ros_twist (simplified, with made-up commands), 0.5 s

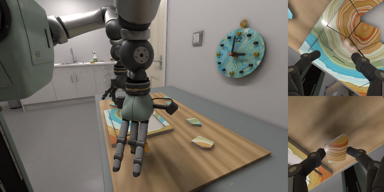R 364 -213 68, 0 0 -100, -61 -79 0, 38, tips 0 -29 145, 23 96 135, 0 27 147, -23 96 135. L 375 76 79, -2 9 -100, 58 -81 -9, 59, tips 0 39 145, 23 -101 131, 0 -38 147, -23 -102 130. Base. Camera 268 -501 305, 34 89 -31, 93 -36 -2

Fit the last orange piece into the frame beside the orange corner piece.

right_twist: {linear: {x: 0.083, y: 0.185, z: 0.018}, angular: {x: 0.09, y: 0.06, z: -1.78}}
right_gripper: {position: 0.023}
right_thumb: {thumb_x: 0.000, thumb_y: 0.000, thumb_z: 0.000}
right_index: {index_x: 0.000, index_y: -0.001, index_z: 0.002}
right_middle: {middle_x: 0.000, middle_y: 0.000, middle_z: 0.000}
right_ring: {ring_x: 0.000, ring_y: -0.001, ring_z: 0.002}
left_twist: {linear: {x: -0.030, y: 0.255, z: -0.018}, angular: {x: -0.15, y: -0.07, z: 0.93}}
left_gripper: {position: 0.060}
left_thumb: {thumb_x: 0.000, thumb_y: 0.000, thumb_z: 0.000}
left_index: {index_x: 0.000, index_y: 0.000, index_z: 0.000}
left_middle: {middle_x: 0.000, middle_y: 0.000, middle_z: 0.000}
left_ring: {ring_x: 0.000, ring_y: 0.000, ring_z: 0.000}
cmd_vel: {linear: {x: 0.000, y: 0.000}, angular: {z: 0.000}}
